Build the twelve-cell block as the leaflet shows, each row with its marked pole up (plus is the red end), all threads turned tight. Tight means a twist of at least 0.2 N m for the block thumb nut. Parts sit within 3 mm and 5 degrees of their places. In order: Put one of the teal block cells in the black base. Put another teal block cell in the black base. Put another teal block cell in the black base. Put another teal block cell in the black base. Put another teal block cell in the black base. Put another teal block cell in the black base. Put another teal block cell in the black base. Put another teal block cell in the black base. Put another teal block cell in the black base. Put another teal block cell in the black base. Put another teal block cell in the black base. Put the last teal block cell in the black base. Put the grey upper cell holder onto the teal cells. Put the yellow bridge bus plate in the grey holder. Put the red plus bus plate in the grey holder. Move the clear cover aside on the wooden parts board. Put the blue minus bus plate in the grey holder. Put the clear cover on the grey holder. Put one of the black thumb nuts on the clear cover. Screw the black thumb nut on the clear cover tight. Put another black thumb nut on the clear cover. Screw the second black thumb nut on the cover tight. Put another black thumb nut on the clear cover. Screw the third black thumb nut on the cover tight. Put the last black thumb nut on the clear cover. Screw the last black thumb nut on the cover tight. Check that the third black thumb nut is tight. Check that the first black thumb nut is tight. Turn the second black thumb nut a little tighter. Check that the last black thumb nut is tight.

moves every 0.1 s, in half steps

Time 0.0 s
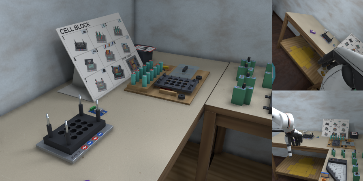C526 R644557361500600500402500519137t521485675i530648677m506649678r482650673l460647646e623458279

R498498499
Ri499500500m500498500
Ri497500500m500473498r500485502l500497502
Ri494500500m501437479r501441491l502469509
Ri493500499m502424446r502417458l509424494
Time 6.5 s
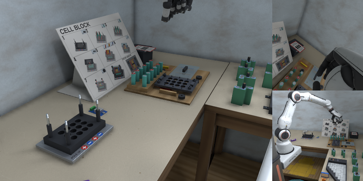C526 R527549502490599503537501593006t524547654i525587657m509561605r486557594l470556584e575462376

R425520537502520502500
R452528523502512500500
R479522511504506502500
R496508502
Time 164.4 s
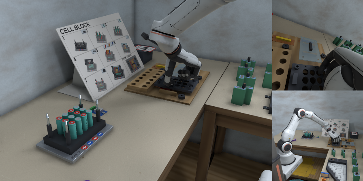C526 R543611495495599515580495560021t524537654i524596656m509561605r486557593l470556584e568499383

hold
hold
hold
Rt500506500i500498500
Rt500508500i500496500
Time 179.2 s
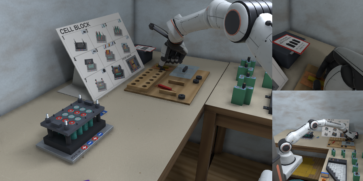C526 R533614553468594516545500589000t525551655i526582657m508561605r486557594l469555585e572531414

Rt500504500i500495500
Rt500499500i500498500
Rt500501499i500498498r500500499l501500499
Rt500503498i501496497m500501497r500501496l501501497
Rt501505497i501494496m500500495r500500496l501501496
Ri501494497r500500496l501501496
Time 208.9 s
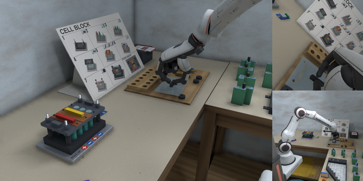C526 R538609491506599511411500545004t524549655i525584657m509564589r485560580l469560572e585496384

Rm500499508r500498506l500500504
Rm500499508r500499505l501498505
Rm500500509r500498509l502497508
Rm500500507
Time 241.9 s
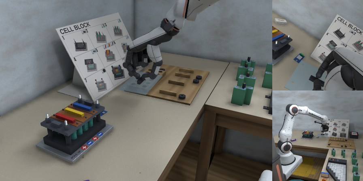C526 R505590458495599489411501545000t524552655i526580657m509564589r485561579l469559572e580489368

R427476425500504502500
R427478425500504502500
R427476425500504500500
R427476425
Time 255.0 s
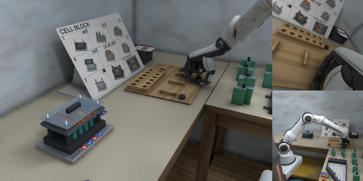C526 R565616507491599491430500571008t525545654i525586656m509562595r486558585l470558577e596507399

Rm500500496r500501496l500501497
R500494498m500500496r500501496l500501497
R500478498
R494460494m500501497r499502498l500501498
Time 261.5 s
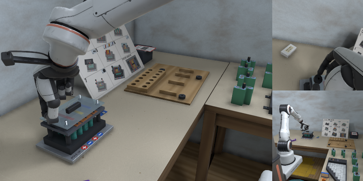C526 R440593400489599494453500588015t524541654i524593656m509561598r486559585l470556577e559490349

R500496506506500502500m500500508
R489496509506500504500m500501506r500501505l500500503
R467496508504500502500r499500503l500500502
R466498494l500500502
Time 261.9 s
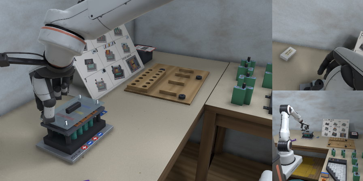C526 R436592401488599497453497588020t524536656i524593656m509562605r486558592l469556582e557491350

R499500462t501506499r500499502l501500502
R533498452l501500502
R541494487t500501500
R537498523t500499500
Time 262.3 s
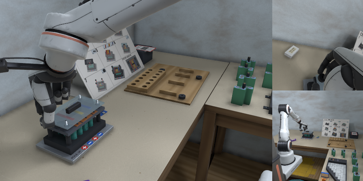C526 R439592395487599498452496588017t524541655i524596658m509562605r486557593l470556584e560490347

R549502523t500499500
R545500519i501495499
R511500543i501494499
R477498551
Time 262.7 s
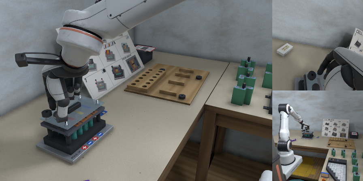C526 R445592404488599497453496588016t524540655i525592656m509562605r486557593l470556584e564489348

R467500512i499500500r500500501
R466498474i500501500
R453496477
R457498481t505504499
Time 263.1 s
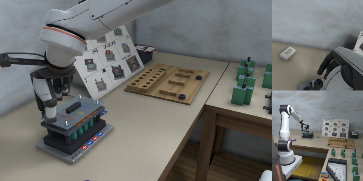C526 R436592401488599497453497588021t523535656i525592656m509562605r486557594l470556584e557491350

R495500462t504507499
R531498452t502505499
R541496487t500501500
R537498523t499499500
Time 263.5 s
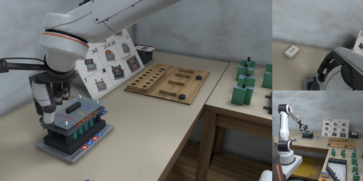C526 R440592396488599498453496588016t525542654i525596658m509562605r486557594l470556584e560490347

R549502523
R545500519t499499500
R509498543i500494498
R477498551
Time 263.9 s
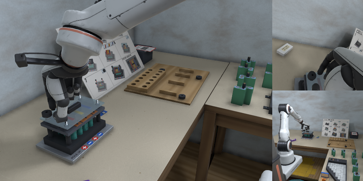C526 R444592404488599497453496588016t524540655i524592656m509562605r486557594l470556584e564489348

R469500512i499500500m500500501
R468498474i500501500
R451496477
R457498481t505504500
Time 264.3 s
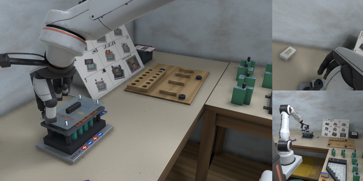C526 R436592401488599497453497588022t523535656i524593656m509562606r486557594l470556584e557491350

R495500460t504507499
R531498452t502506499
R541496489t500501499
R537498523t499499500
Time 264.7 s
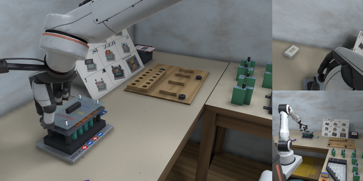C526 R440592397488599498453496588016t525542654i524596657m509562606r486557594l470556584e560490347

R549500521
R545498517i500495499
R511498545i500494499
R476498553
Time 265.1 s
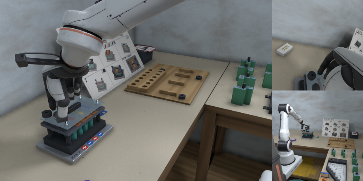C526 R445592404488599497453496588016t524540655i524592656m509562606r486557594l470556584e564489348

R467500512i499500500
R466498474i500501500
R453496477
R457498481t505504500
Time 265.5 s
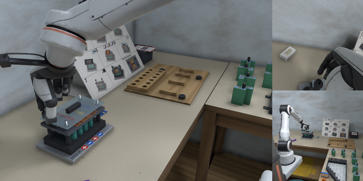C526 R436592401488599497453497588022t523534656i524593656m509562606r486557594l470556584e557491350

R495500460t505508499
R531498452t503506498
R541494487t500501499
R537496523t499499500
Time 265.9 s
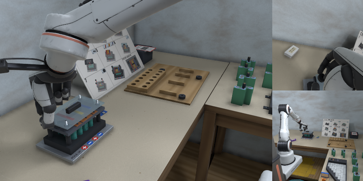C526 R440592397488599498453496588016t526542654i524597658m509562606r486557594l470556584e560490347

R549500521i500496498
R545498517t499499500i500495498
R509498545t499499500i500494498
R476500553
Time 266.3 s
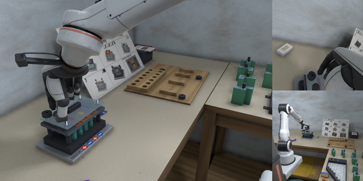C526 R444592404488599497453496588016t524540654i524592656m509562606r486557594l470556584e564489348

R467502512i500500501
R466498474
R454494475i500501500
R457498481t505504500
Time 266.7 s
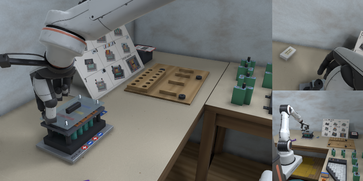C526 R436592401488599497453497588022t523535656i524593657m509562606r486557594l470556584e557491350

R495498460t505508499
R531498452t503506499
R541494489t500501500
R528498526
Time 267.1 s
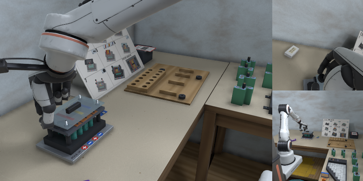C526 R440592397488599498453496588016t526542655i525596657m509562606r486557594l470556584e560490347

R516502535t498498500
R503498520t499499500i500496499
R499496510i500498500
Ri500499500
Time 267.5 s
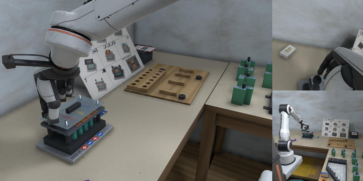C526 R440593401488599497453497588016t524540655i524592656m509562606r486557594l470556584e560490349

hold
hold
R500498504
R493498508
R473498508
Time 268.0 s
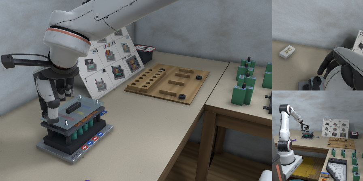C526 R440592401488599497453497588017t524539655i524592656m509562606r486557594l470556584e559490349

R460498501
R486498471t501505499
R526500450t501506498
R540496475t500502499
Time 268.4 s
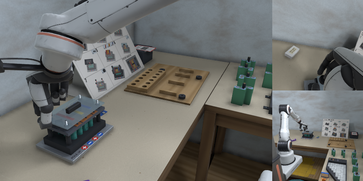C526 R438592395488599498453496588015t525541654i524594657m509562606r486557594l470556584e558491348

R537496517t500499500
R546502527
R553500518
R522498534i500494498
